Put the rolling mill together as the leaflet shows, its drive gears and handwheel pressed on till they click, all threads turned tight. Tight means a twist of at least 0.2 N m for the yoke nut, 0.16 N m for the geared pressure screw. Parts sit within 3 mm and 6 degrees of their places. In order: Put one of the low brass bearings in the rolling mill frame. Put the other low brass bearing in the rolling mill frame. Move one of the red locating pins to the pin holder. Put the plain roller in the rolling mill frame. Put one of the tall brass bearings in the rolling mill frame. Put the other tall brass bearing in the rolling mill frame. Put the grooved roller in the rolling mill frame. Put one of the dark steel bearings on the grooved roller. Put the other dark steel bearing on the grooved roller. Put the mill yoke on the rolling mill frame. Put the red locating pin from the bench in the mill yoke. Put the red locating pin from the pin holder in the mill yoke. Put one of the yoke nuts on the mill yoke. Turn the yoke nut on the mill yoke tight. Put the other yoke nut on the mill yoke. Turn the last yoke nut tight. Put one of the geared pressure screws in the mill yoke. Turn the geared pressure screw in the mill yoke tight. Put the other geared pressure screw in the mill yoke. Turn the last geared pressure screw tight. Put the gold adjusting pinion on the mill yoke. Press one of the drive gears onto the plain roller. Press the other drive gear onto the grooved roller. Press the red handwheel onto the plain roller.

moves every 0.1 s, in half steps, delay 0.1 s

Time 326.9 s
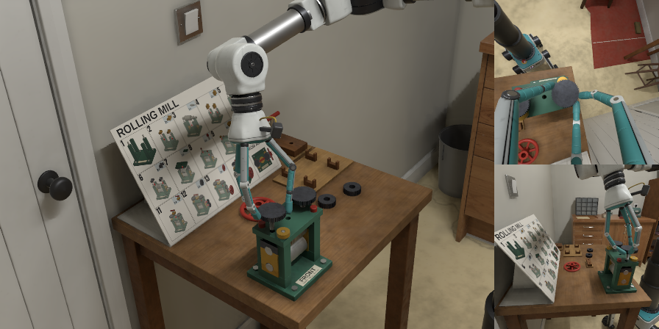C533 R493696507506594466402500483040t500443701i510504699m491505700e554614591

R502496498
hold
hold
R502496500
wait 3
R502498498502498498500
R500498496504500496500
R498498496508500495500
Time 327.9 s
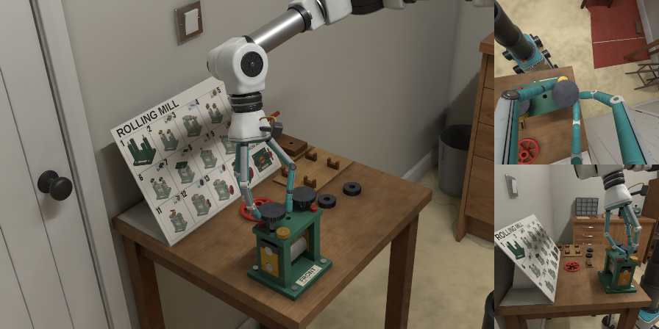C533 R493696508506594466402500482040t500443701i510504699m491505700e554614592

R498500496506500494500
R500506496
R502510498
R504512498
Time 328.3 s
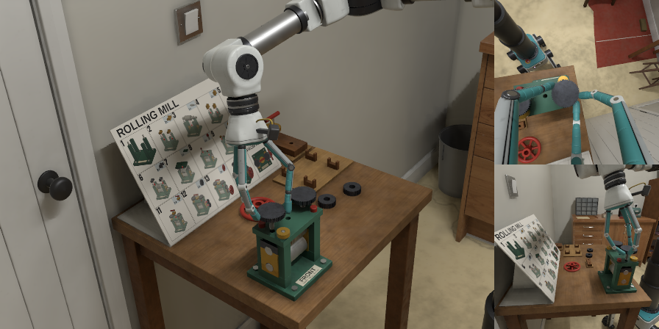C533 R493698508509595469402503482040t500443701i510504699m491505700e552613589

R502510498
R502510496
R502512498
R502512498
